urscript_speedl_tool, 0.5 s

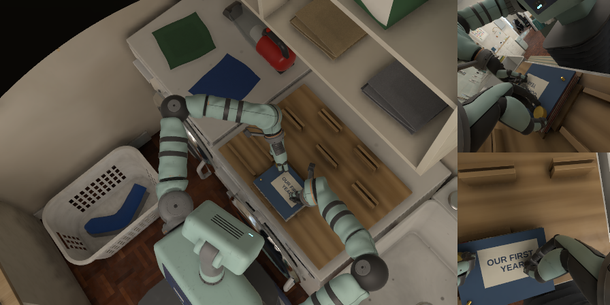R 2 1574 456, -74 62 28, 58 79 -22, 0, tips 13 32 103, 18 41 105, 4 36 103. L -40 1572 573, 0 100 0, -40 0 92, 21, tips 14 -23 104, 21 -57 105, 5 -56 104. Base. Camera 2485, -12 92 36, 99 13 0

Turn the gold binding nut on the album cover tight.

speedl(in_tool([-0.001, -0.001, 0.001, 0.00, 0.00, 0.00]), a=5) # right
rq_move(255) # right
set_thumb([0.000, 0.000, 0.000]) # right
set_index([0.000, 0.000, 0.000]) # right
set_middle([0.000, 0.000, 0.000]) # right
speedl(in_tool([0.002, 0.002, 0.001, -0.01, 0.01, -1.89]), a=5) # left
rq_move(169) # left
set_thumb([0.000, 0.007, 0.001]) # left
set_index([0.000, -0.004, -0.001]) # left
set_middle([0.001, -0.007, 0.000]) # left
set_base([0.000, 0.000, 0.000])
